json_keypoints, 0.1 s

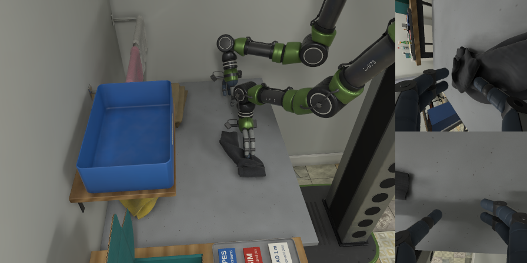R 433 -300 91, 0 0 -100, 17 -99 0, 60, tips 0 -39 145, 12 38 147, -12 37 146. L 395 4 52, 0 83 -55, 0 -55 -83, 39, tips 0 29 146, 12 -27 147, -12 -27 147. Base. Camera 599 876 1001, -1 -73 -68, -100 4 -3
{"right": {"points": [433.4, -300.3, 211.3, 426.7, -261.0, 91.3, 440.3, -339.4, 91.2], "thumb": [0.0, -38.8, 145.2], "index": [11.5, 38.3, 146.8], "middle": [-11.5, 37.5, 146.3]}, "left": {"points": [394.6, -95.5, 118.7, 395.0, -11.9, 27.7, 394.9, 20.8, 76.8], "thumb": [0.0, 28.7, 145.6], "index": [11.5, -27.3, 146.7], "middle": [-11.5, -27.5, 146.8]}, "base": [0.0, 0.0, 0.000]}

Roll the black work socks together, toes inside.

{"right": {"points": [433.3, -299.9, 211.4, 426.6, -260.4, 91.4, 440.2, -339.2, 91.4], "thumb": [0.0, -39.0, 145.1], "index": [11.5, 38.3, 146.1], "middle": [-11.5, 37.8, 146.3]}, "left": {"points": [393.9, -99.1, 123.8, 394.2, -21.5, 26.9, 394.2, 16.5, 78.4], "thumb": [0.0, 30.4, 145.6], "index": [11.5, -30.2, 146.7], "middle": [-11.5, -30.2, 146.8]}}
